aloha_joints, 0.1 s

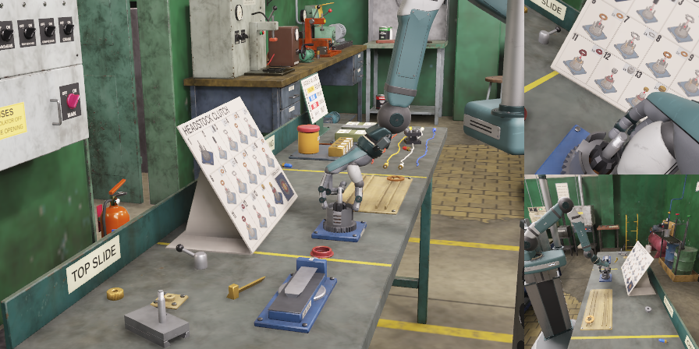R joints -81 46 123 -28 22, 108 501 63, -22 10 -97, 44 90 -1, 38, tips 15 10 124, 15 83 126, 7 44 71. Torso joints 778. Base. Camera -1414 890 543, 96 -13 -25, -14 -99 -2
[-1.421, 0.805, 2.143, -0.482, 0.391, 0.40, 0.015, 0.010, 0.124, 0.015, 0.083, 0.126, 0.007, 0.044, 0.071, 0.778, 0.000, 0.000, 0.000]

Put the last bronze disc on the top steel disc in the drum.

[-1.393, 0.726, 2.189, -0.445, 0.365, 0.40, 0.015, 0.010, 0.124, 0.015, 0.083, 0.126, 0.007, 0.044, 0.074, 0.778, 0.000, 0.000, 0.000]
